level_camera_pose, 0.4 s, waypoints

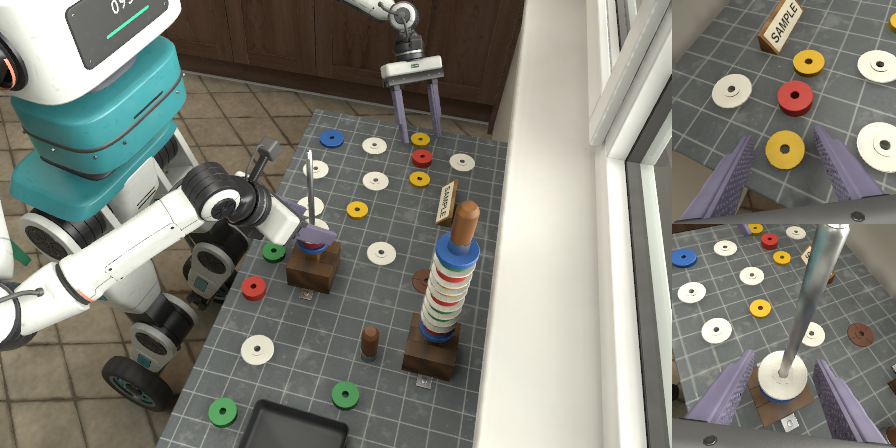R -38 732 618, 48 77 43, 67 0 -74, 67. L 195 850 984, 17 76 -62, -96 0 -27, 68. Base. Camera 870, 0 76 65, 100 0 0
R491683405548577543567500426067 L549712496517576438404500473068 B500500500

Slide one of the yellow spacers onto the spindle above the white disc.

L549712496517576438404500473031
